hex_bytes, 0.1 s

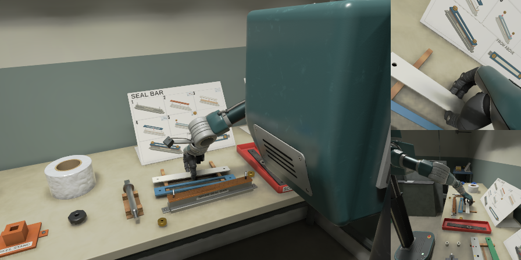R -39 501 836, -1 100 -1, -26 1 97, 28, tips 15 26 124, 24 69 125, 6 69 125, -9 40 59, -21 40 53. Camera 526, -2 37 93, 100 5 0

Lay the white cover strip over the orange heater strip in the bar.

80280273B800800800DAC800800800800800800800800800800800800800800800
